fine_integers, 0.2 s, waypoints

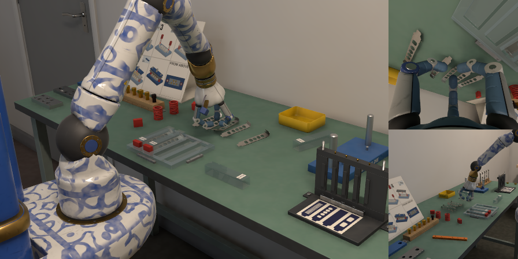R 569 111 49, 29 6 -95, -11 99 3, 21, tips 0 -21 133, 14 8 133, -16 9 133. Base. Camera -448 -943 663, 61 69 -40, 74 -67 -4
56875,11123,4853,-1471,28379,705,2083,0,-2071,13276,1425,802,13295,-1585,890,13265,0,0,0

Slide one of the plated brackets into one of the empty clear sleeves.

61789,9579,4639,206,28071,943,1874,0,-1800,13263,1432,815,13290,-1462,822,13276,-4,2,0
